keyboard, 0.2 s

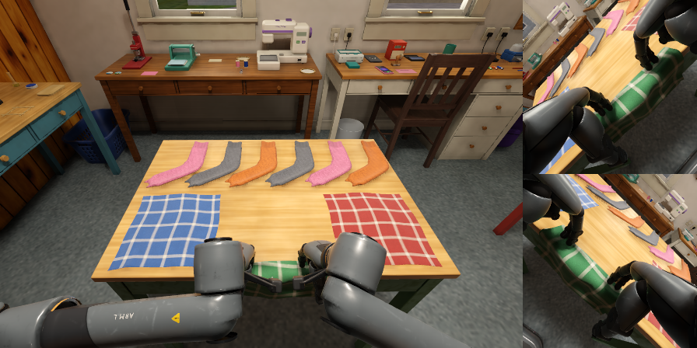R 118 550 262, 3 99 -15, -15 16 98, 76, tips 17 1 123, 28 93 125, 6 93 124, -13 40 66. L -43 550 259, -5 99 -14, -12 -15 -98, 75, tips 17 -1 123, 28 -92 125, 6 -93 125, -13 -40 67. Base. Head -5 41. Camera 689, 0 66 75, 100 0 0

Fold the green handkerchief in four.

R> r1 w6 L> r1 w6
